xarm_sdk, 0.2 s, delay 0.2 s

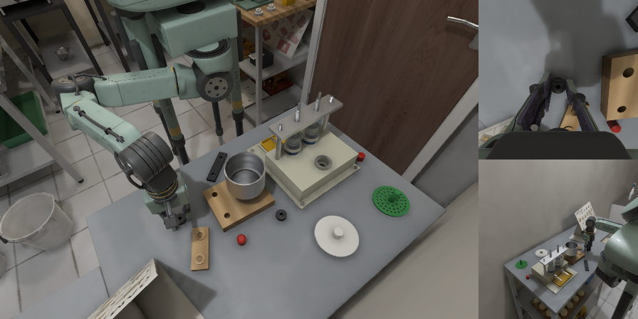R 529 -263 20, 0 0 -100, 20 98 0, 25. Base. Camera 868 -249 609, -56 27 -78, 50 86 -6
arm.set_servo_cartesian([529.2, -262.7, 20.1, -179.9, -0.3, 168.5])
arm.set_gripper_position(181)
base.move(0.0, 0.0, 0.0)

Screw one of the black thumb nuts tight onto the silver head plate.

arm.set_servo_cartesian([529.8, -259.1, 52.1, -179.9, -0.3, 169.0])
arm.set_gripper_position(0)
base.move(0.0, -0.1, 0.0)
